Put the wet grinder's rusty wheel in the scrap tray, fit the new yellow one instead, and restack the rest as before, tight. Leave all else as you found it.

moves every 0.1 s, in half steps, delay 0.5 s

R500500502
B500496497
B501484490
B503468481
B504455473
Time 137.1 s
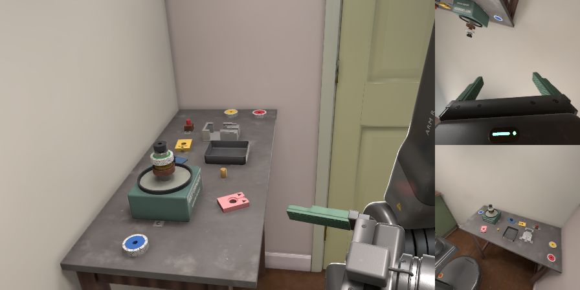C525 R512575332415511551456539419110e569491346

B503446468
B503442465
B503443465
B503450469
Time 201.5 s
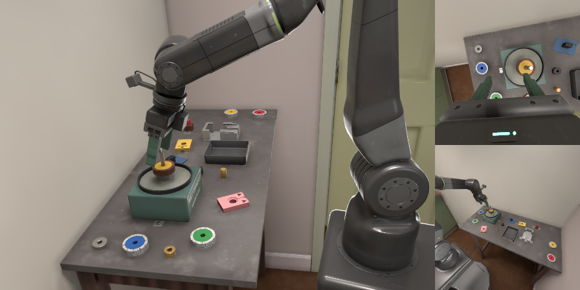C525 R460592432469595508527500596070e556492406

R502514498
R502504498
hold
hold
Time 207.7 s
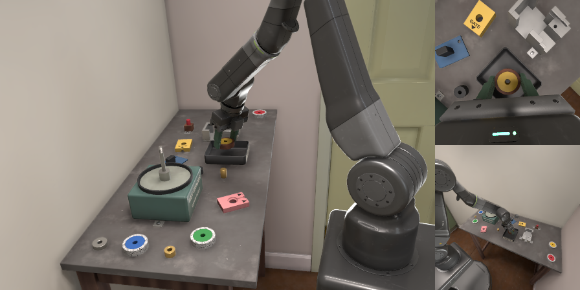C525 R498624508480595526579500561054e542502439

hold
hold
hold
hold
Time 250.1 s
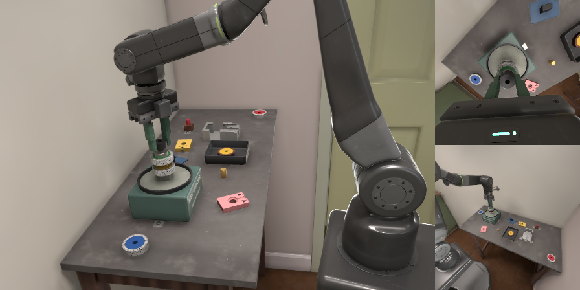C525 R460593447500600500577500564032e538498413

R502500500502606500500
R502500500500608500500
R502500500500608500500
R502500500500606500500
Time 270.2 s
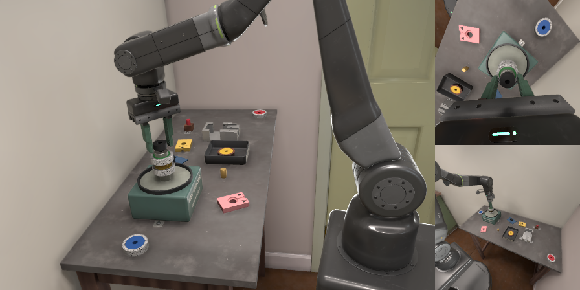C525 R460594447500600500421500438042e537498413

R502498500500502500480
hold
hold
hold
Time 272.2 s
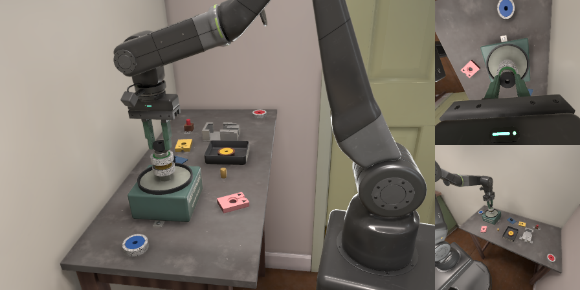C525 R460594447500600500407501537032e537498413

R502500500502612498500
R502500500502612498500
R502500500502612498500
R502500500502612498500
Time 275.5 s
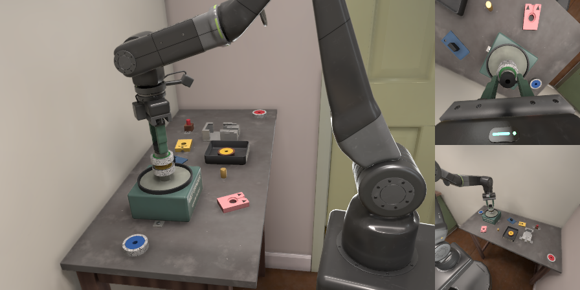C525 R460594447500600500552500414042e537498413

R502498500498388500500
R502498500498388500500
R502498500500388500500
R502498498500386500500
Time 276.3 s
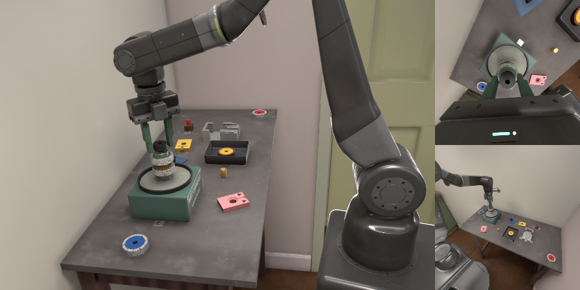C525 R460594447501600499582500558042e537498413

R502498500500388500500
R502498500500388500500
R502498500500388500500
R502498500500388500500
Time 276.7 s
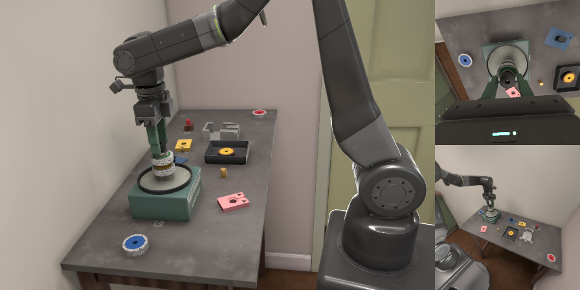C525 R460594447501600500513500599042e537498413

R502498500500388500500
R502500500498388500500
R502498500498388500500
R502498500500388500500
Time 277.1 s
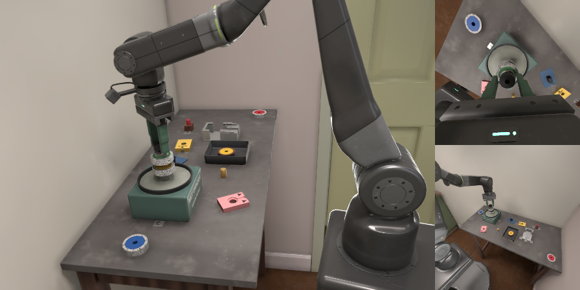C525 R460594447501600500436500577042e537498413

R502498498500388500500
R502500498500388500500
R502500500500396500500
R504498500500432500500
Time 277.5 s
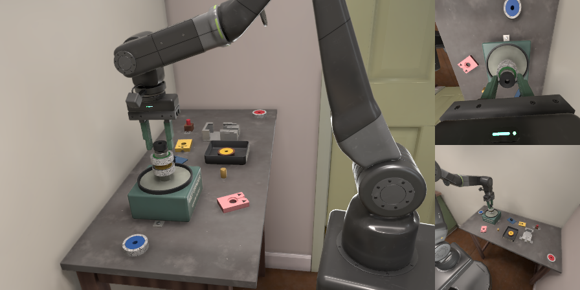C525 R460594447500600500401500515042e537498413

hold
R502498500
hold
R502500500500500500480
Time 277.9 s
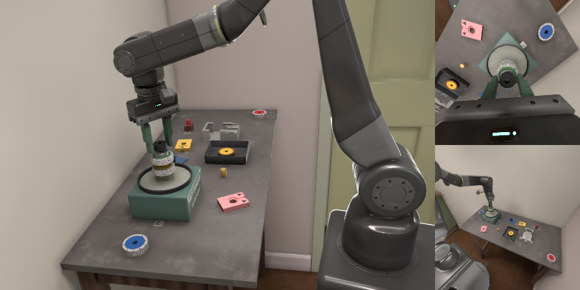C525 R460594447501600500428500430042e537498413

hold
hold
hold
hold
R502498500
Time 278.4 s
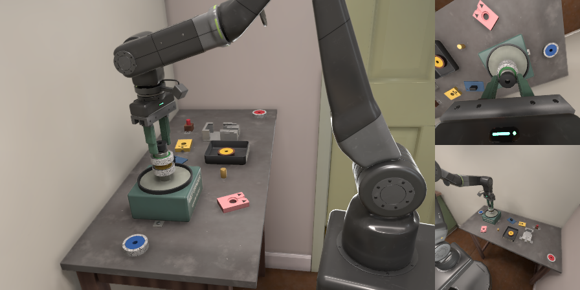C525 R460594447501600500452500412042e537498413

R502498500500508502490
R502498500500546502490
R502498500500588500500
R502498500500608502500
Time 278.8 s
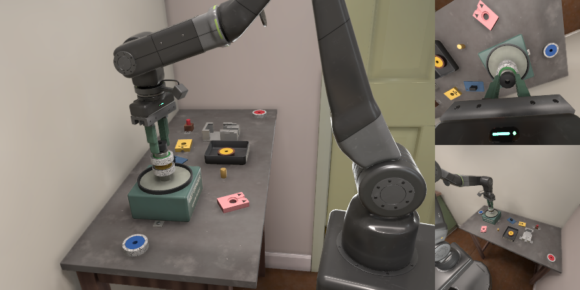C525 R460595447501600500452501412032e537498413

R502498500500612502500
R502498500500612500500
R502498500502612500500
R502498500502612500500
R502498500502612500500
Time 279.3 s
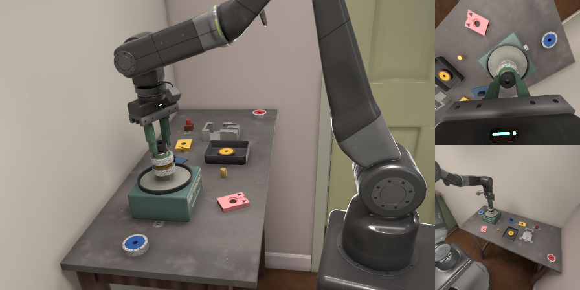C525 R460595447501600500426501432032e537498413

R502498500502612500500
R502498500502612500500
R502498500502612500500
R502498500502614500500
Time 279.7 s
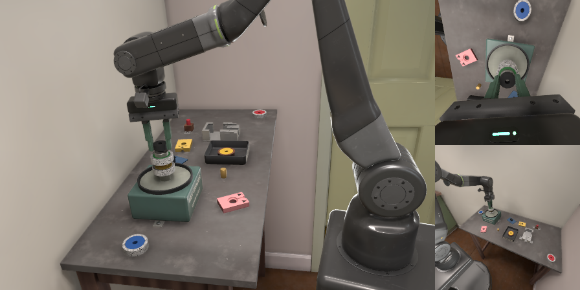C525 R460595447501600500400501507032e537498413

R502498500502614498500
R502498500502612498500
R502498500502612498500
R502498500502612498500
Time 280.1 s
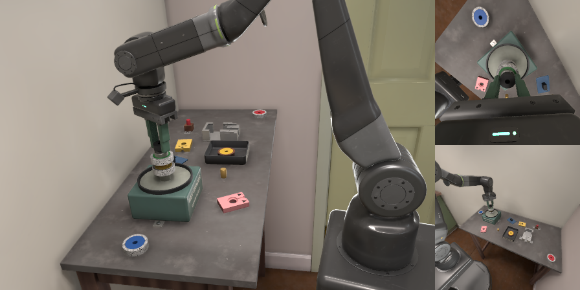C525 R460595447500600500437501578032e537498413

R502498500502612498500
R502498500502612498500
R502498500502612498500
R502498500502612498500
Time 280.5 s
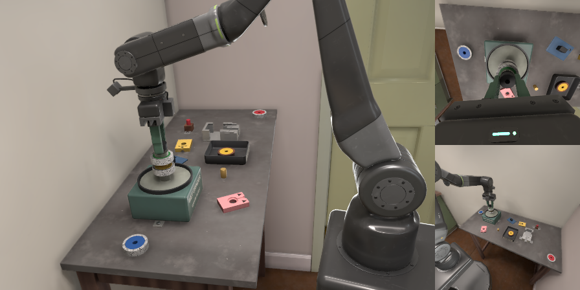C525 R460595447500600499515501599032e537498413

R502498500502612498500
R502498500500614498500
R502498500500614498500
R502498500500608498500
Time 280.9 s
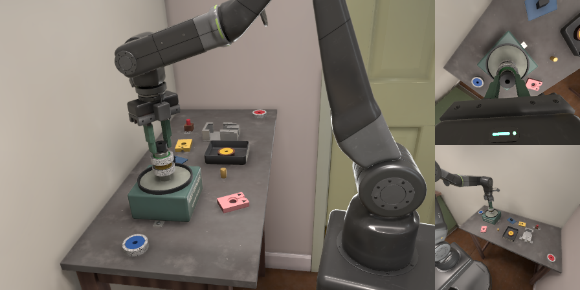C525 R460595447500600499583500556032e537498413

R502498500500586498500
R502498500500562498500
R502498500500550498500
R502498500500546498500
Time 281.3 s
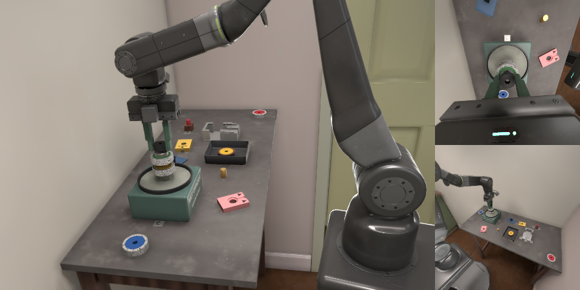C525 R460595447500600500597500478032e537498413

R502498500500532498500
hold
hold
R502498500500508502523
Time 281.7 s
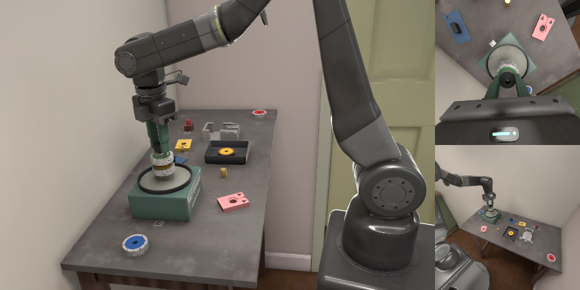C525 R460595447500600500565500424032e537498413

hold
R502498500500508500500
hold
hold
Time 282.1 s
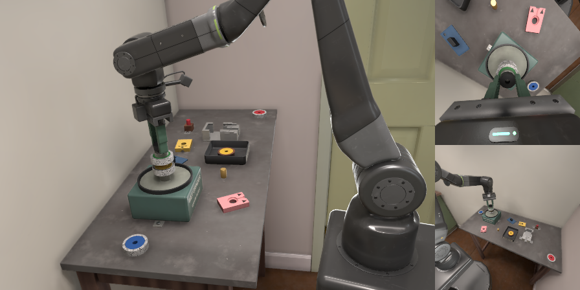C525 R460595447501600500551500414033e537498413

hold
R504496500
R504484500
R504466500500500502500
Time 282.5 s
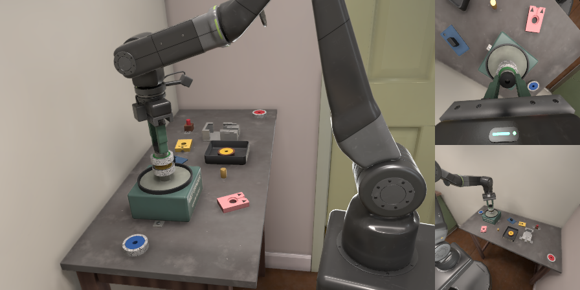C525 R460595447500600500550500414033e537498413

R504442498502500508500
R512424495505500516500
R533424488507500524500
R555438481509500528500
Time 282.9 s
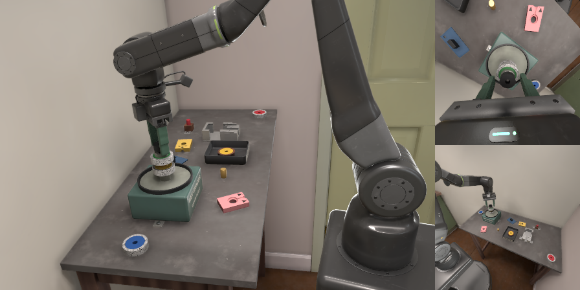C525 R460595447501600500547500412056e537498413

R571456474511500525500
R573474474509500524500
R557486479505500518500
R539492486502500510500
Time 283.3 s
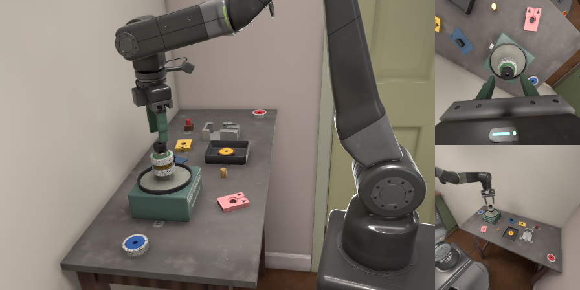C525 R460584446495600502547504412056e544495411

R518496493502500504500
R506500498
hold
hold
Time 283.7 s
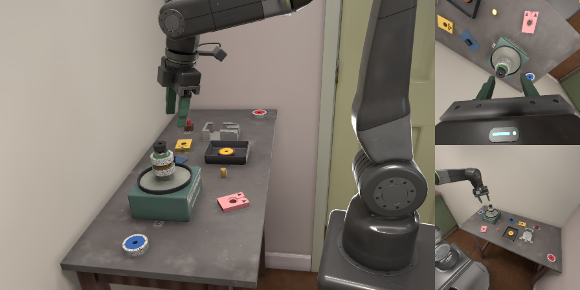C525 R474574442476597509545519413056e570490405

hold
hold
hold
R500500500
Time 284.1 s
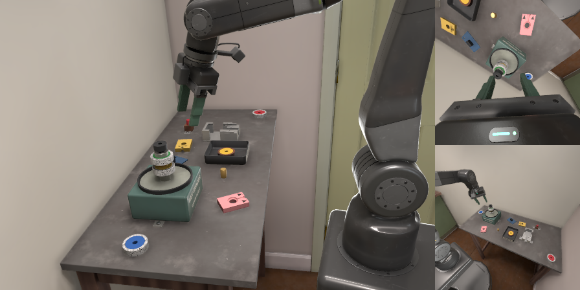C525 R479573440471595510544523413056e578490404

hold
hold
hold
hold
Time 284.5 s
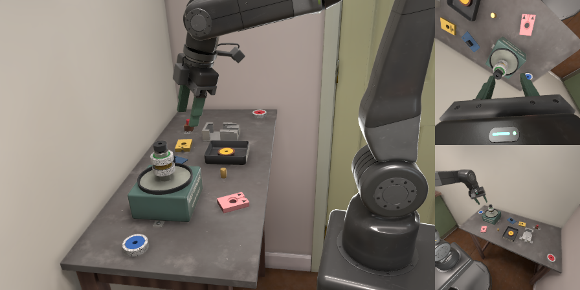C525 R479573440471595510544523413056e578490404

hold
hold
hold
hold
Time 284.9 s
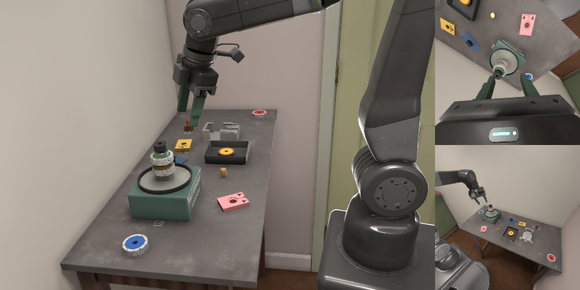C525 R479573440472595510544522413056e578490404

done
